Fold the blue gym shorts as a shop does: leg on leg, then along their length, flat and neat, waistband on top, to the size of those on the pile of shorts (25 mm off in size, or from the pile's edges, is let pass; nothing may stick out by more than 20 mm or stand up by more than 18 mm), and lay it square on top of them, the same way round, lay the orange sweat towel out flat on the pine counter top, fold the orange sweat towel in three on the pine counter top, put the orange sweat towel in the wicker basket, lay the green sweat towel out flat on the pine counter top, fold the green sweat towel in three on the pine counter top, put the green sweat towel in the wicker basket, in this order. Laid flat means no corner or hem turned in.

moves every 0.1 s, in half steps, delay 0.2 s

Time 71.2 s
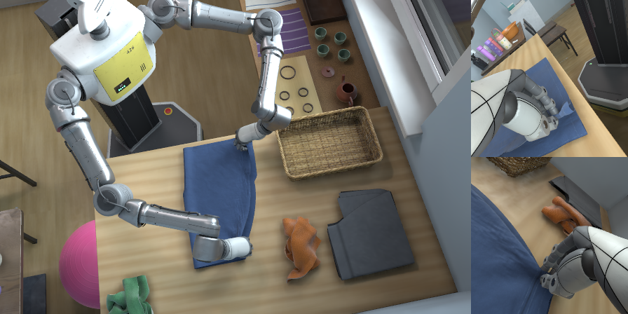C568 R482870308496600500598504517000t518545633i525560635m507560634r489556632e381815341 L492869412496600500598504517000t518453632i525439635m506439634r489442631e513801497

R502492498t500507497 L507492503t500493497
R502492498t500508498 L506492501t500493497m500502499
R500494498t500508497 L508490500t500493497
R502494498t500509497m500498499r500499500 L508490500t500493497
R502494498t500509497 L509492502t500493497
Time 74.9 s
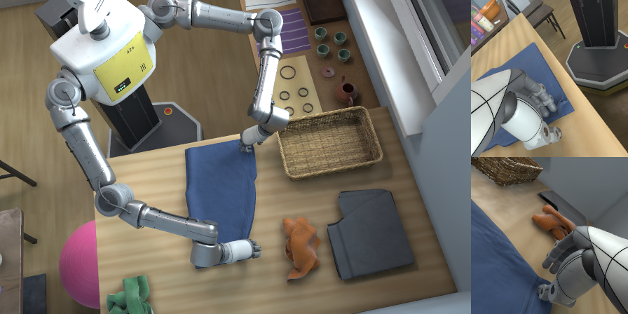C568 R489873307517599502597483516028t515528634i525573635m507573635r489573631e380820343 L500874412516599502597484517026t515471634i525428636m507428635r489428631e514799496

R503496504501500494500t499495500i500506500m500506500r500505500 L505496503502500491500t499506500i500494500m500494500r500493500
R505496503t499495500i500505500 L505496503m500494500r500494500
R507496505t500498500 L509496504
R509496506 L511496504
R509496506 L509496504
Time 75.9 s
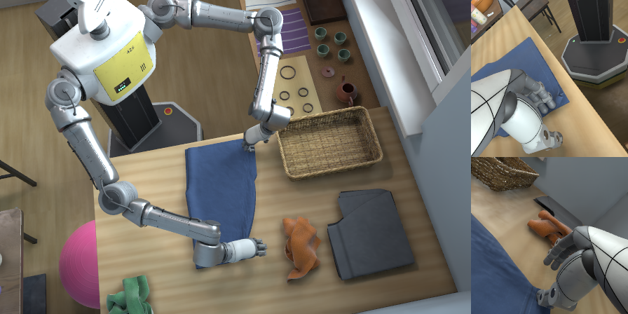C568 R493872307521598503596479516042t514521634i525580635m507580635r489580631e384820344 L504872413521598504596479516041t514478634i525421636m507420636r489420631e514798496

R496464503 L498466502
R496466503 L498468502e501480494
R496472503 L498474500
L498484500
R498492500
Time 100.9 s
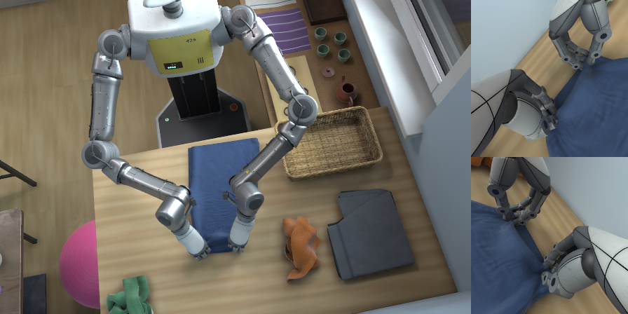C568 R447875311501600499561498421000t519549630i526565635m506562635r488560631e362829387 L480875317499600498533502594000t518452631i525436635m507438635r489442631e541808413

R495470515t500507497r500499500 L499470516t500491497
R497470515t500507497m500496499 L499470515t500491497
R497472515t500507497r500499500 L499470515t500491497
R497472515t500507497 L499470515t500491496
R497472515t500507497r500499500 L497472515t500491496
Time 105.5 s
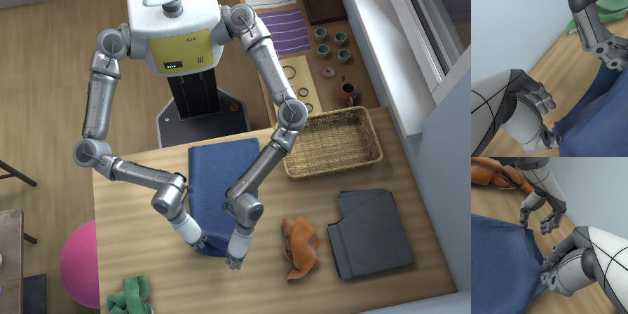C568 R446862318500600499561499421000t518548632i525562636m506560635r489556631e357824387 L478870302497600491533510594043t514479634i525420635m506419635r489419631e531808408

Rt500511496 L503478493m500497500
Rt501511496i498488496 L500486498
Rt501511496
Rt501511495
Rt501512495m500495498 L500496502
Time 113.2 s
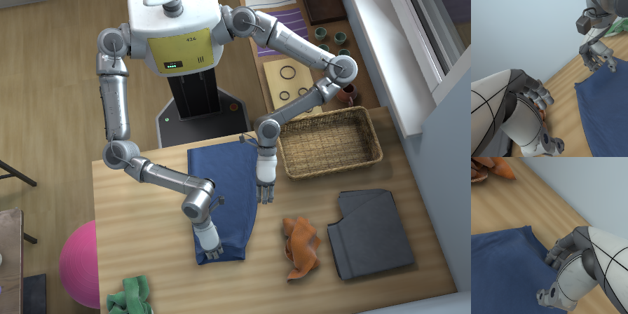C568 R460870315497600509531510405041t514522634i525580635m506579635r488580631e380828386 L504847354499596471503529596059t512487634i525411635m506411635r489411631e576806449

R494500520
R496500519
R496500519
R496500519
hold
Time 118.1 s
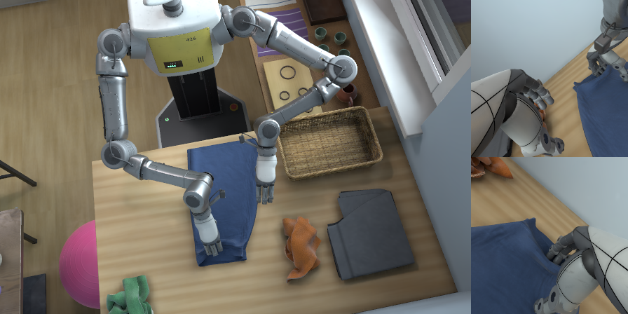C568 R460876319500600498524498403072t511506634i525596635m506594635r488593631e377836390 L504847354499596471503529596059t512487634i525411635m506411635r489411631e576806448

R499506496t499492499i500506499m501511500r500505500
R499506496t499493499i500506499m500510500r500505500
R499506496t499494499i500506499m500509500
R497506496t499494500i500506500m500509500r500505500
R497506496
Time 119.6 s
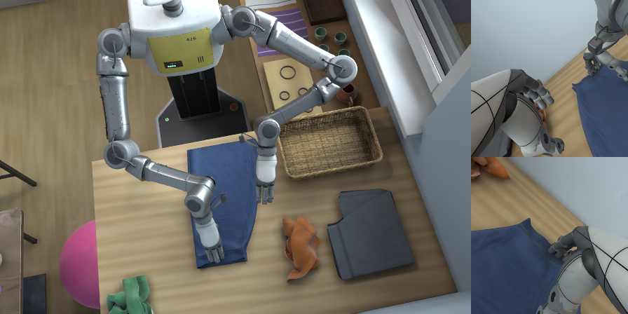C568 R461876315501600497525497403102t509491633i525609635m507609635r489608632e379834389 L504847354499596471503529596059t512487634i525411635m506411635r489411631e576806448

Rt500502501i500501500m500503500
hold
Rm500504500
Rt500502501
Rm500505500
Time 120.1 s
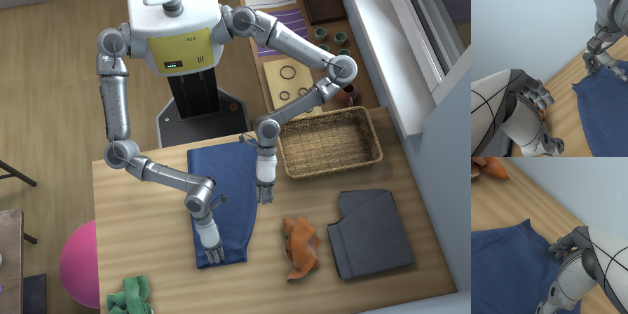C568 R461876314501600497525497403102t509491633i525611635m507609635r489611632e380834389 L504847354499596471503529596059t512487634i525411635m506411635r489411631e576806448

Rt500502501
Rm499505500
Rt500502501
R498504500m499505500 Lt500501500i500499500m500499500r500499500
R502494500509500502500 L498498502t499505500i500495500m500495500r500495500
R506484499513502503500m500505499 L499498504t499508500i500492500m500492500r500492500
R510474500515502503500m500505499 L502496508498500500500t498510500i500490500m500490500r500490500
R513470503515500503500i500497501m501499500r500498500 L502494512496498499500t498511500i500489500m500489500r500489500
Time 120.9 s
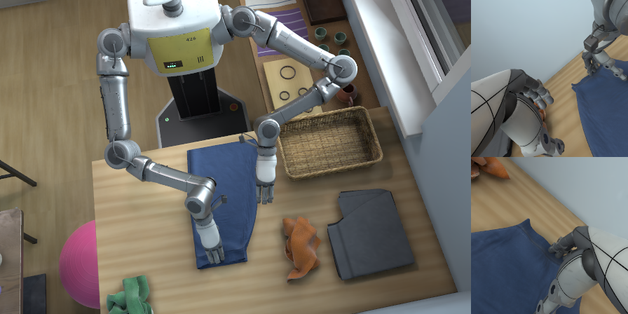C568 R462875314499600502524502403103t509493634i525611635m506613635r489611632e382832388 L504847354499596471503529596067t512491634i525407635m506407635r489406632e576806449

R522474506t499505501i500495502m500496501r500495500 L503494516494498499500t498511499i500489500m500489500r500489500
R532484508t500498499i500499500r500501500 L503494516494498499500t498511499i500489500m500489500r500490500e506496511
R537488509i500502499m500498500r500502500 L506494517494498499500t499509499i500495501m500490500r500491500e507496513
R537490509 L506492517494498499500i500497500m500494500e507502515
R537492509 L506494519494498501500i500498500e508508519
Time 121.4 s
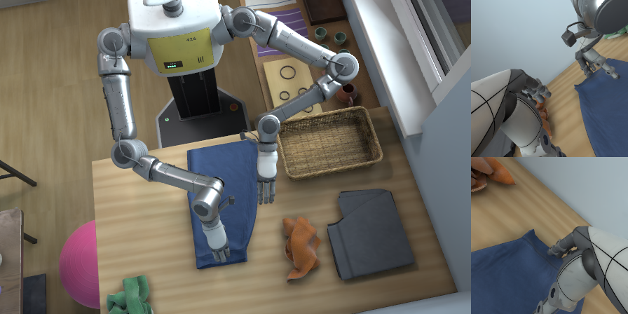C568 R469869315498600509524509403098t509494634i525606637m506611636r489611632e390826387 L506846357499594466502534594101t509508633i525390635m507390635r489390632e578806452

R539490508t500499500 L506494519494498499500
R537490509 L508494519494498499500
R535492509 L506492517494498499500
R520502506 L506494517494500499500
R507514505 L505494515496500499500
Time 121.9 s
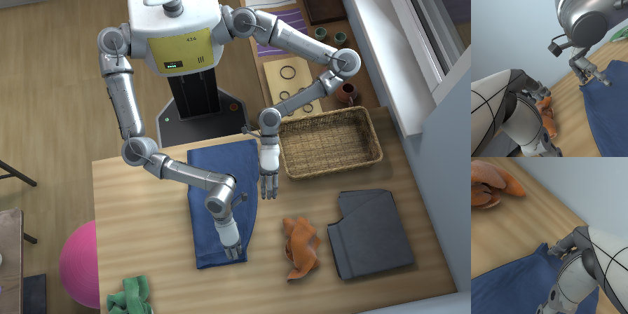C568 R478868317498600509524509403101t509491633i524606637m506611635r489611632e398824387 L508845361500592461500539592104t509510633i525390636m507388635r489387632e580807457

R498522502 L503494514496498499500
R496522503 L500496512496498501500
R496522503 L502496510
R498520502 L501496506498500500500
hold
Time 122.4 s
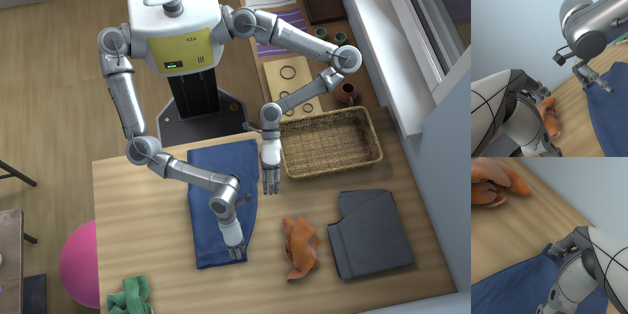C568 R480873317498600509524509403101t509491633i524606637m506611635r489611632e401826389 L510844365500590457499543590104t509510633i525390636m507388635r489387632e581807461

R498504502
Ri501506498 L498500500
Ri501507497
Ri501508497
Ri501508497
R496504503i501508497
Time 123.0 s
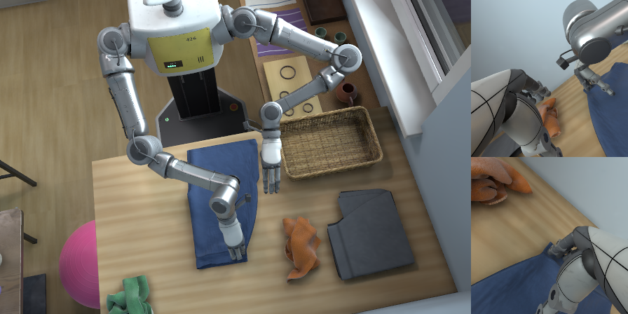C568 R481874317498600508524508403101t509491633i525608636m506610635r489611632e402827389 L510844365500590457499543590104t509510633i525390636m507388635r489387632e581808462

R496506503
R496508503i501507497m501501501
Ri501507496
R498508502i501509496
R498510502
hold
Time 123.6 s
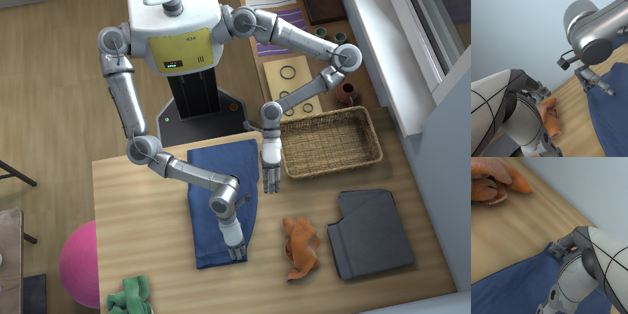C568 R480874317498600507524507403103t509491633i525614634m506610635r489611632e402827389 L510844365500590456499544590104t509510633i525390636m507388635r489387632e581808462

Ri499500500
Ri500498501m501502500
Ri500497501
Ri500496502
Ri499495502
Ri499495502m502503501
Ri499495502
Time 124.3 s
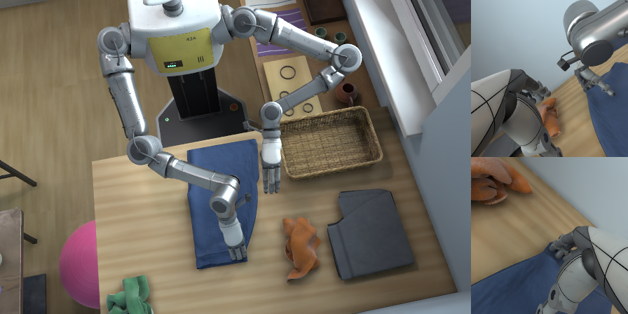C568 R481875317498600506524507403103t509491633i525615633m506610635r489611632e402827390 L510844365500590457499543590104t509510633i525390636m507388635r489387632e581808462

Ri500495502
hold
hold
Ri500496501
R498498500500500500500m501504500
R498488502504500499500t500498499i499499500m501506500r500502500
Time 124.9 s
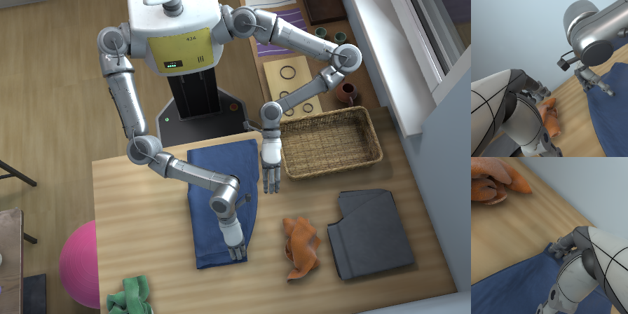C568 R481875317498600506524507403103t509491633i525611635m507610635r489611632e402827390 L510844365500590456499544590104t509510633i525390636m507388635r489387632e581808462

R496474503508500500500t500498500m501506500
R495460503m500504500
R495452503i500502500m499500500
R493460508i501502500m499497500
R490472512496500499500i501502500
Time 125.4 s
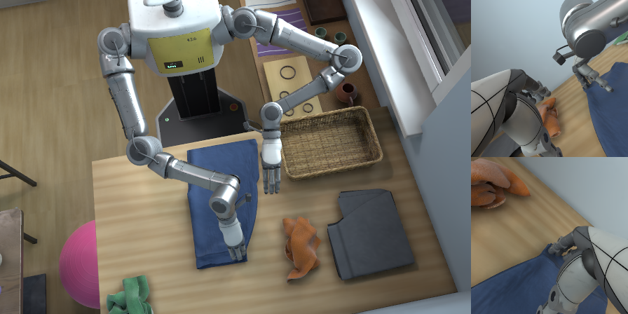C568 R480870317498600509523509403103t509490633i524610635m508616636r489613632e401825388 L510844365500590457499543590104t509510633i525390636m507388635r489387632e582808462

R482478520491500498500m500498500
R474476530489498496500m500499500
R465472540487498497500
R461468547485500497500
R456466552483500495500e433524504
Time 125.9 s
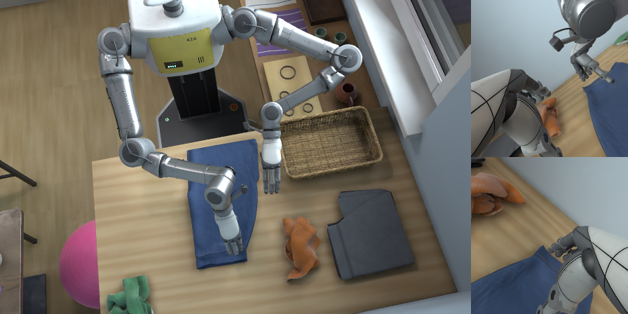C568 R477862321500600503524503403103t509489633i525612635m507613636r489613632e394827387 L510844365500590457499543590104t509510633i525390636m507388635r489387632e582808462

R453466557482498493500e432522506
R451466559480498494500e433524510
R450466562480498494500
R450468562481500496500
R451470559481500496500
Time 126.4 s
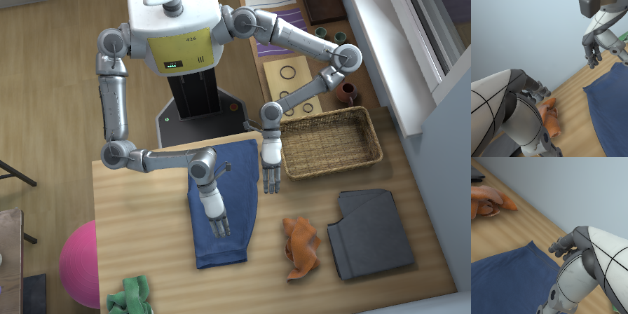C568 R466853334505599486525485404103t509489633i525612635m507613636r489613632e375834389 L510844365500590457499543590104t509510633i525390636m507388635r489387632e582808462

R455474556481498496500
R456478552483498495500
R462482545485500497500e460510512
R469486537487500497500
R477492527491500498500
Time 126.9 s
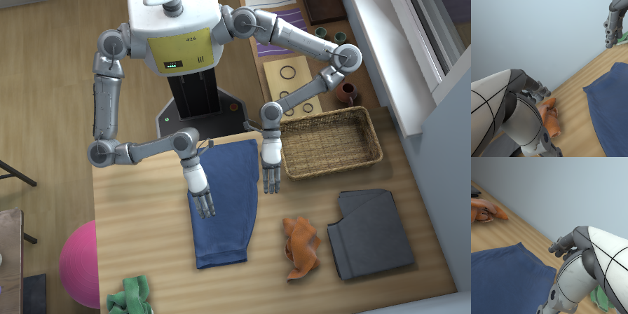C568 R454846348510594468524466409103t509489633i525612635m507613636r489613632e361840394 L510844365500590457499543590104t509510633i525390636m507388635r489387632e582808462

R484498520496500499500
R490500510498500500500
R495500505
hold
hold
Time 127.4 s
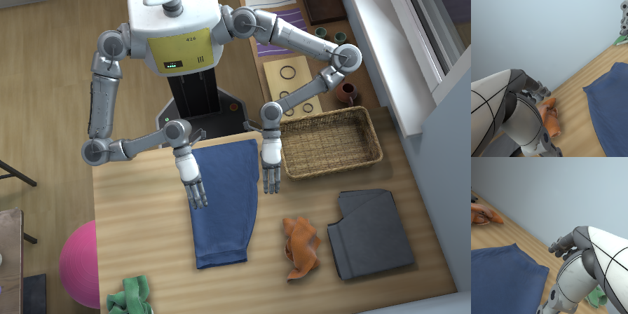C568 R449844354512591460524459412103t509489633i525612635m507613636r489613632e355842397 L510844365500590457499543590104t509510633i525390636m507388635r489387632e582808462

hold
R498490500e498490500 L498490502e497494496
R498474500e498474500 L498474502e497478496
R498460502e498460500 L498460502e499462496
R496452503e500454498 L496452503e499456496
R496452503e500456498 L498452502e499458494
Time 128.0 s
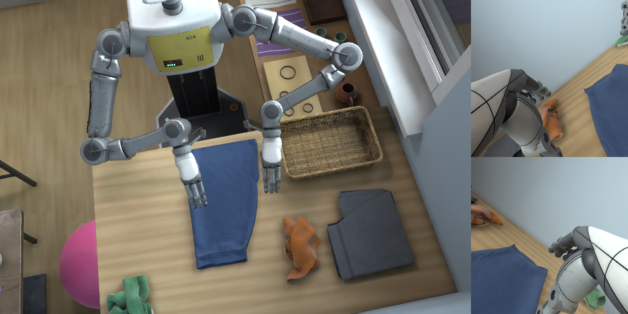C568 R449839354511591461524459412103t509489633i525612635m507613636r489613632e355837396 L510839365500590457499543590104t509510633i525390636m507388635r489387632e582803462

R498462502e500462500 L498460500e497464496
R500478502e498476502 L498476500e497478496
R498492500
hold
hold
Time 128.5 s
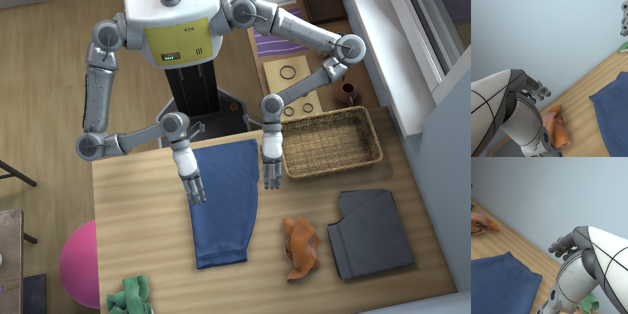C568 R449832354511591461524459412103t509489633i525612635m507613636r489613632e355829397 L510831365500590457499543590104t509510633i525390636m507388635r489387632e582795462

hold
hold
B496502500
B485507500
B471513499
L500494512 B458518499
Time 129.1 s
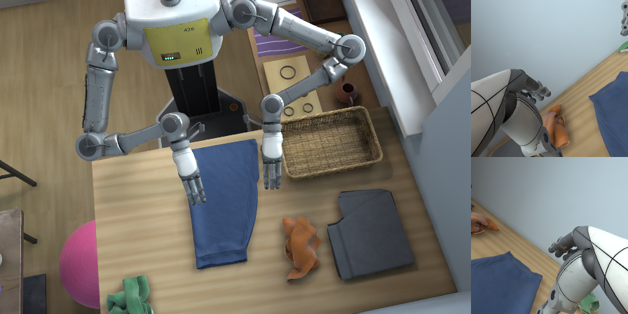C568 R449832354511591461524459412103t509489633i525612635m507613636r489613632e355829397 L510831365500590457499543590104t509510633i525390636m507388635r489387632e582795462

B450522499
B448524499
B450523498
B456520498
B467515499
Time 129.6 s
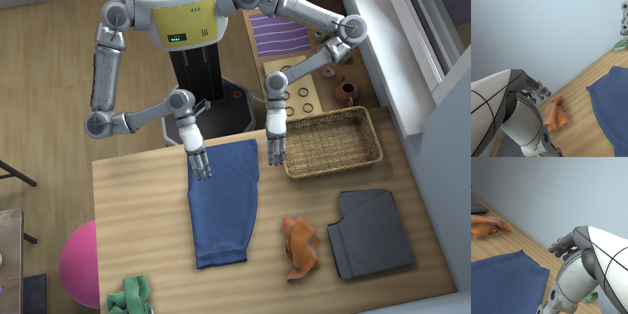C568 R455831382511591460523459412103t509489633i525612635m507613636r489613632e362829426 L516831392500590456499544590104t509510633i525390636m507388635r489387632e589795490

B481508500
hold
hold
hold
hold
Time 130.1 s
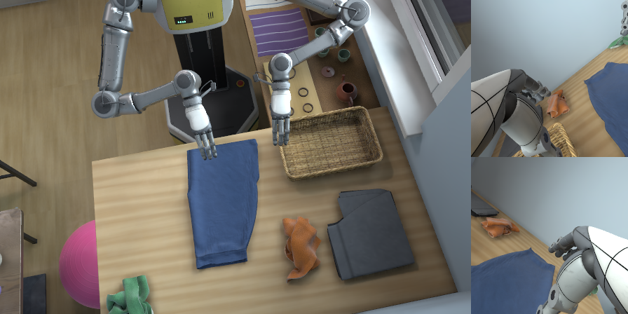C568 R458831394511591461523459412103t509489633i525612635m507613636r489613632e364829436 L519831404500590456500544590104t509510633i525390636m507388635r489387632e591796499

hold
hold
hold
hold
hold
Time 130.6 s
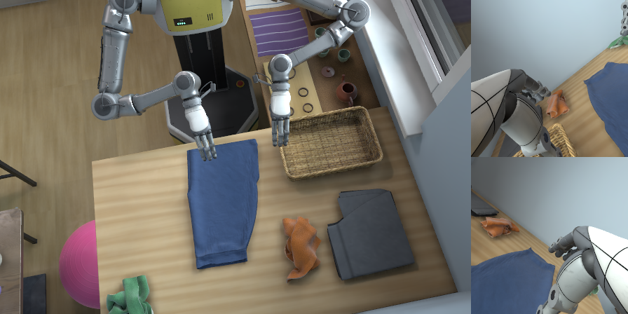C568 R458831394511591460523459412103t509489633i525612635m507613636r489613632e364829436 L519831404500590456500544590104t509510633i525390636m507388635r489387632e591795500

hold
R493502508 L493502508
R489508515498502498500 L486508513498498500500
R482518522496502499500 L473518520496496499500
R477528529494502499500 L465526528494494499500
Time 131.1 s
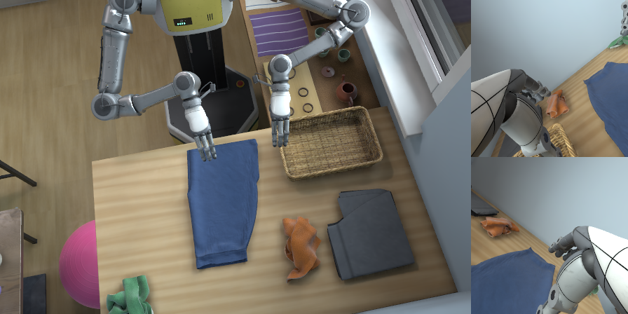C568 R457832394511591460523459412103t509489633i525612635m507613636r489613632e363830437 L518832404500590456499544590104t509510633i525390636m507388635r489387632e591797500

R471534537492504500500 L458534535494492499500
R468538541491506498500 L453538538494492499500
R466542544491506498500e465530538 L449542541491492498500e463576481
R464544544489504498500 L447544542491490498500e457578482
R464544544490504500500 L447544542491490498500e452578484
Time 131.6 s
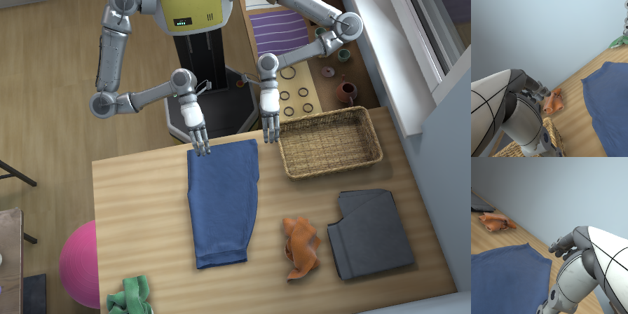C568 R451841403511588454519453414103t509489633i525612635m507613636r489613632e356839446 L509840412503587451494549587104t509510633i525390636m507388635r489387632e584814497

R466542544492506500500 L449542541494492499500
R471536539494506499500 L456536536494494499500
R476532532494504499500 L463530530494494499500
R483524524496502499500 L474524522496494499500
R487516515 L482516514
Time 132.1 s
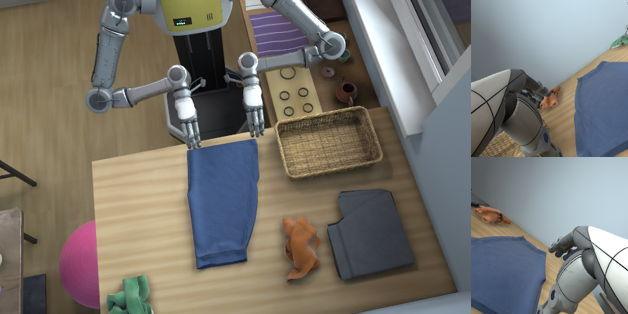C568 R442851413510584446515445418103t509489633i525612635m507613636r489613632e348846457 L496851422508583445488555582104t509510633i525390636m507388635r489387632e572833495

R493514508498500500500 L491516508
R499520504e495502505 L497520505
R500532502e495504507 L500530502e501504506
R498542500e494506511 L500542500e500506508
R498550502e493508516 L500552500e499510515
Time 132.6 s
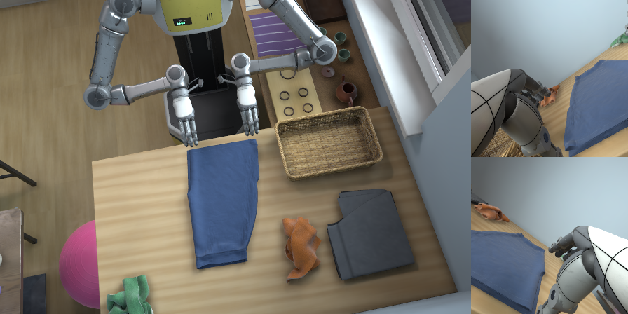C568 R440857416510582444514443419103t509489633i525612635m507613636r489613632e346847461 L493857424509583444486557581104t509510633i525390636m507388635r489387632e569837496

R500554502e495510517 L500554502e495514515
R500552502e495510517 L499552504e495514513
R498548502e497508515 L498548502e494512511
R498536500e498504509 L500536502e496508509
R498524502 L498522502
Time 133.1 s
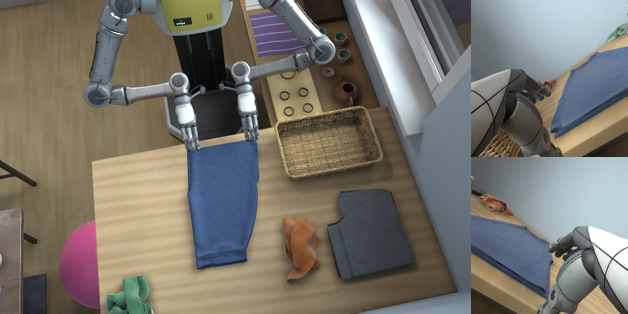C568 R440871415509582444514443419103t509489633i525612635m507613636r489613632e344850465 L493871424510582444486557581104t509510633i525390636m507388635r489387632e568841500

R498510502 L498510502
hold
R500498500
hold
hold
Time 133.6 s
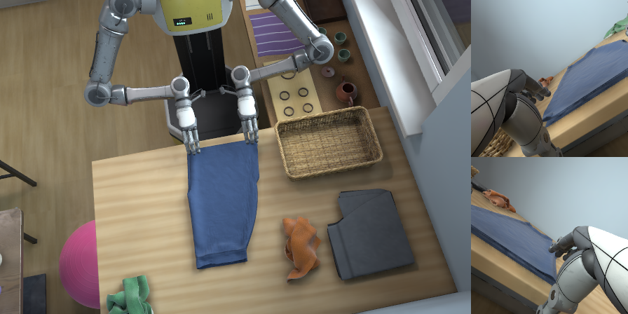C568 R440875415509582444514443419103t509489633i525612635m507613636r489613632e344850466 L493875424509583444486556581104t509510633i525390636m507388635r489387632e568842501

hold
R500498502 L500498502
R502498502 L502498502
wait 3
R498504502 L498504500
R500510502 L498510500
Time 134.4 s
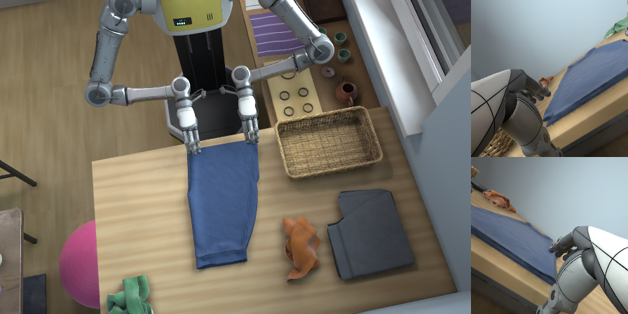C568 R441875415509582444514443419103t509489633i525612635m507613636r489613632e344851466 L494875424509583444486556581104t509510633i525390636m507388635r489387632e568841501

R501516504 L498516500
R501522504 L496522501
R500526502500502500500 L496524501
R500524502e507504503 L496524501e494506499
R503518504 L496518503e495502497
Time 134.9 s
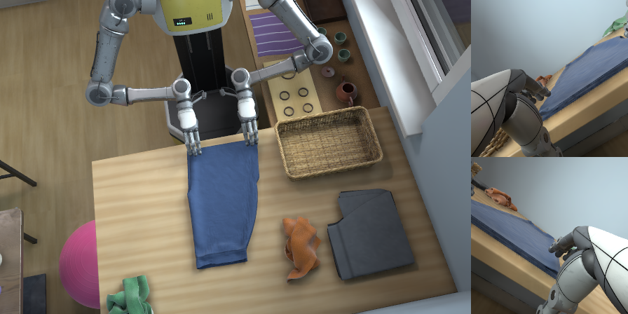C568 R441880416509582444514443419103t509489633i525612635m507613636r489613632e345852468 L493880424509583444486556581104t509510633i525390636m507388635r489387632e567843502

R503512504 L498512500
R500508502
hold
hold
hold
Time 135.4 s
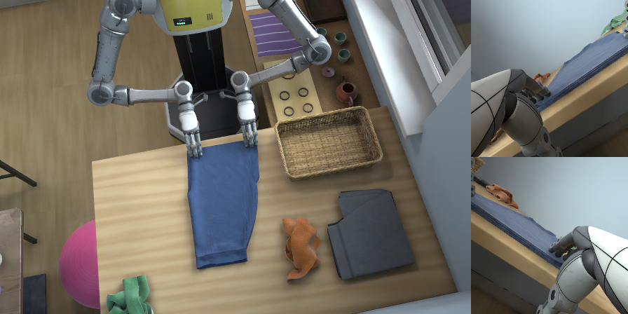C568 R441884416509582444513443419103t509489633i525612635m507613636r489613632e346853468 L493884424509583444486556581104t509510633i525390636m507388635r489387632e566844502

hold
L500500502
R500500500
R500502500
R500502500
hold
R500500500
R500502498 L498500500
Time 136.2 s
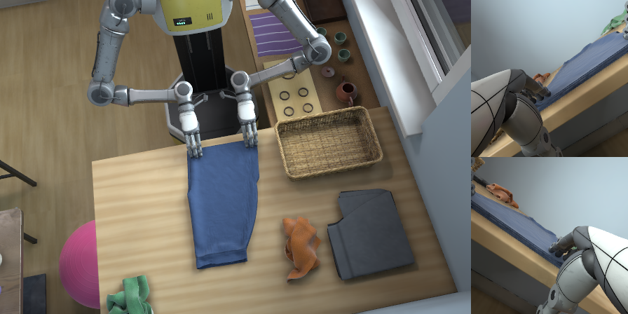C568 R441884415509582444513443419103t509489633i525612635m507613636r489613632e346853468 L493884424509583444487556581104t509510633i525390636m507388635r489387632e566844502

R498502502 L499500504
R498502509 L498498511
R497502515 L497500515
R497502517m499499500 L497502515
R497502515i499499500m499498500 L497504515
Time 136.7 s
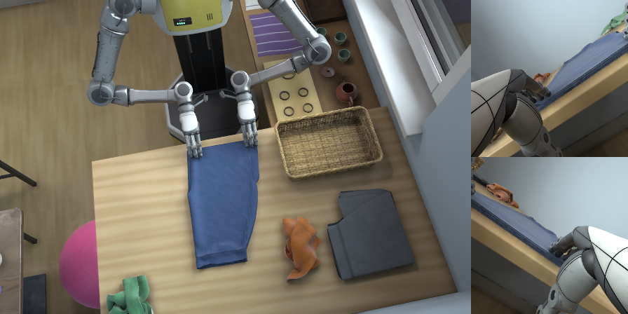C568 R441885416509582444513443419103t509489633i525613635m507614635r489613632e346853469 L493884425509583444486556581104t509510633i525390636m507388635r489387632e566844503

R497502515m499497500 L497504513i500498499
R497502515502500500500i499498501 L497504513i500497499
R497504515m500496500 L497504515
R497506515i500497501 L497504515
R497506515i500496501m501494501 L497504515
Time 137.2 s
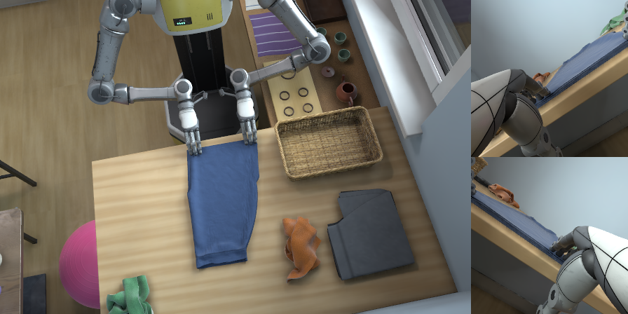C568 R441885419509582444513443419103t509489633i524614634m506615635r489613632e345854471 L492885428509582444486557581104t509510633i525388635m507387635r489387632e566845505

R497506515 L497506515
R497508515i500494502m501492501 L497506515i500502500m500503500
R497508515 L497506515m500504501
R497510515i500493502m500491502 L497506515i500504501m500506501
R495510515i500492502m500490502 L497508515
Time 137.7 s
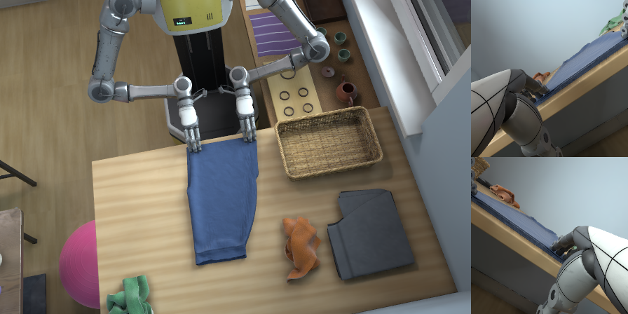C568 R440886423509582444513443419103t509489633i525616633m507616634r489614631e345855473 L491886431509582444487557581104t509510633i525385634m507384635r489387632e566847507

R495510515i500491502m500489502r500499500 L499508515i500504501m500507501
R495512517i500490503m500488502 L499510515
R497512517i500488503m500487502 L497510517i499505502m499508502
R497512513i499485504m500486502 L499510515m499509502
R498512509i499483504m500485502 Li500507502
